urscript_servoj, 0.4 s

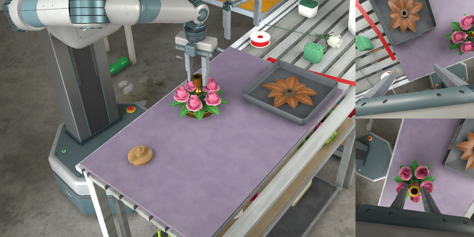R joints 112 1 -113 94 -69 68 156, 540 94 137, 0 0 -100, 95 32 0, 43. L joints 96 68 -85 121 98 -98 45, 486 380 180, -1 0 -100, -14 -99 0, 128. Torso joints 545. Base. Camera 1451 -761 1086, -58 47 -67, 68 73 -7
servoj([1.9503, 0.0201, -1.9711, 1.6438, -1.1983, 1.1808, 2.7208]) # right
rq_move(168) # right
servoj([1.6731, 1.1882, -1.4801, 2.1063, 1.7021, -1.7126, 0.7847]) # left
rq_move(0) # left
set_torso([0.545])
set_base([0.000, 0.000, 0.0000])

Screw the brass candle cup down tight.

servoj([1.8679, 0.0524, -1.8703, 1.6465, -1.2891, 1.2737, 1.7390]) # right
servoj([1.6704, 1.1886, -1.4815, 2.1070, 1.6994, -1.7099, 0.7846]) # left
set_torso([0.546])
set_base([0.000, 0.000, -0.0002])
